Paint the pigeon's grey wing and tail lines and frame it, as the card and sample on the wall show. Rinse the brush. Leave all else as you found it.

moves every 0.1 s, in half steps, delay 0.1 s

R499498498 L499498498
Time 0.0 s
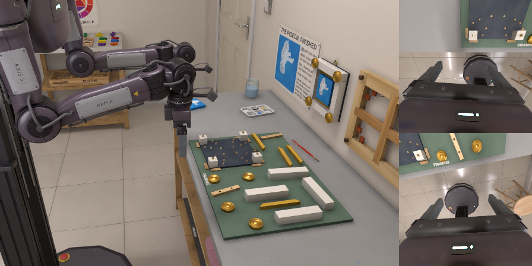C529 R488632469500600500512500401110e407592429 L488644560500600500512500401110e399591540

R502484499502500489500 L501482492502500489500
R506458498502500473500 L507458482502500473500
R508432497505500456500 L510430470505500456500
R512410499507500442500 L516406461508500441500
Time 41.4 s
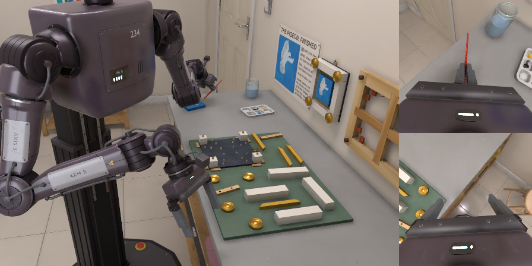C529 R504651410541587472444500417110e396629410 L521667675544570557579500439005e489628555

L570490453510472493509e514512429
L568490451511472494509
L567490450509470496509
L566490448509470496509
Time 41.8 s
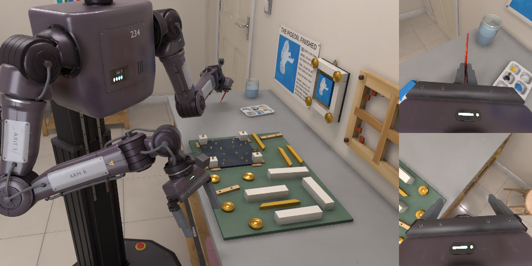C529 R504651410541587472444500417110e396629409 L539665663532562572591500460005e493631537

L566490448510470497509
L566492445510470497509
L565492446510470497509
L558490451509474498509
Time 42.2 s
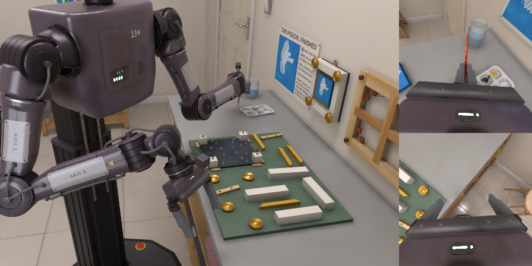C529 R504651410541587472444500417110e396629409 L555663651516555582598500481005e503627531

L544492459507480500509
L525494474504488499509
L510496490502494499509
L499498498500498500509
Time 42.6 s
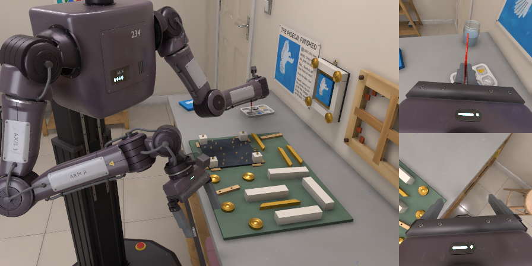C529 R505651410541587472444500417110e396629409 L564662643505551586600500494005e509624529

L497500500500500500509
L497498500500502500509
L497498500500500500509
L497498500500500500509
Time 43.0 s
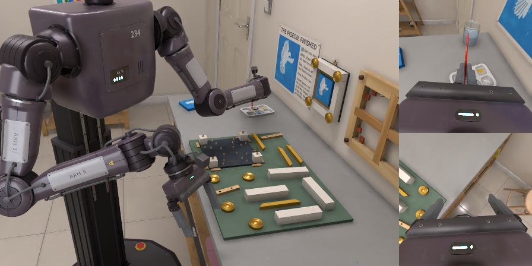C529 R504651410541587472444500417110e396629409 L564662643505551586600500494005e509624529

L497498500500500500509
L497498500500500500509
L497498500500500500509
L497498500500500500509
L497498500500500500509
L498502511499500498509
L500508530499500498509
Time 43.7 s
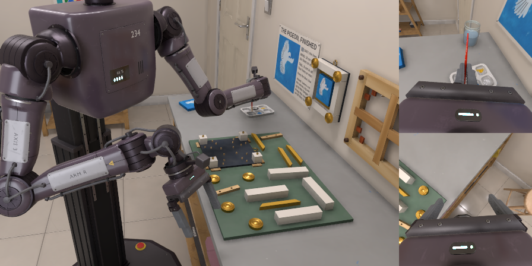C529 R504651410541587472444500417110e396629409 L564662643505551586600500494005e510624530

L500514543500500500509
L499518546500500500509
L499518536502500499509
L498518517502500499509
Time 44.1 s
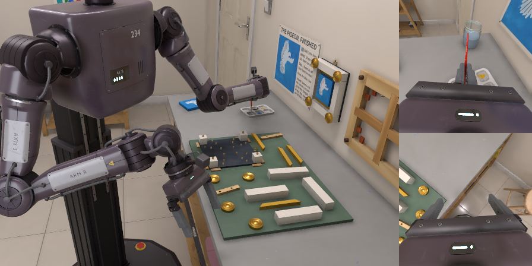C529 R504651410541587472444500417110e396629409 L564666653504551586600500495005e512622538

L498514504500502500509
L497504500499502498509
L493486500499500498509
L487460502498502501509
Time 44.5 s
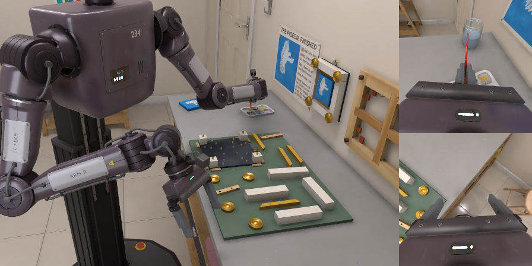C529 R504651410541587472444500417110e396629409 L564668654505551586600499494005e511622539

L469458508496510501509e481514484
L440480517493522500509e452530483
L421496524493530500509
R496498501 L415502524491530502509
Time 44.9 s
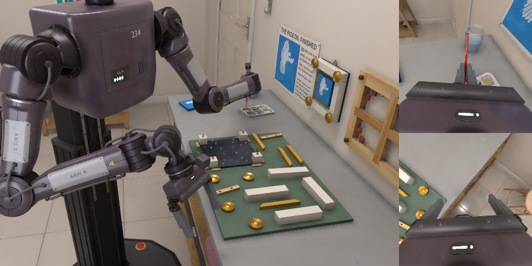C529 R504651410541587472444500417110e396629409 L555662657515555582598500483005e502628535

L416504521491530502509
L417504520491530502509
L418504517491530504509
L419504516491532504509
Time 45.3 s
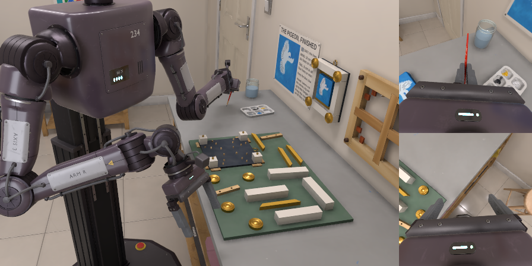C529 R504651410541587472444500417110e396629409 L539663661530560574593500463005e492631536

L417506512491532504509
L417504512491532504509e501494542
L418504511491530504509e505488554
L419506508492530506509
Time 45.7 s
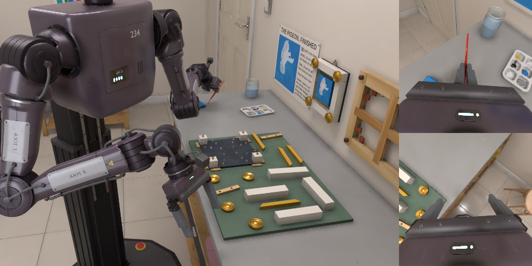C529 R504651410541587472444500417110e396629409 L518665665545567559580500440005e489631546

L426506505494528505509
L442502503495522504509e469488556
L463500500497514502509e465494536
L482498499498506501509
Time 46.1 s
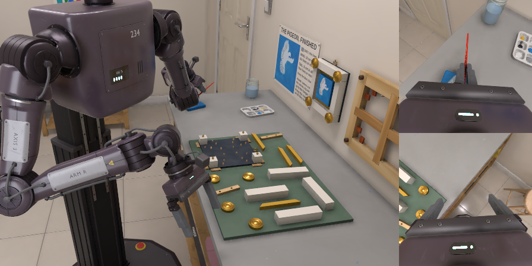C529 R504651411541587472444500417110e396629409 L505666666551571548569500427005e485628555

L496498501500502500509
L500500500500500500509
L499500498500500500509
L499498498500500500509
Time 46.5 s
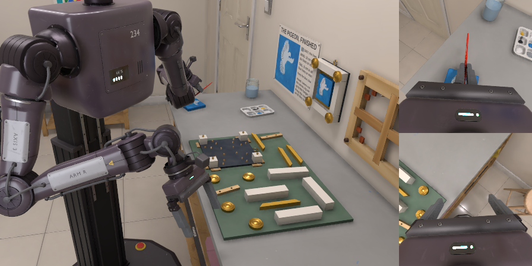C529 R504651410541587472444500417110e396629409 L503666666552572546567499425005e483628558

L497498502500500500509
L498502517500500500509e480498513
L500508533500500500509e462494526
L499512546500500500509e452486539
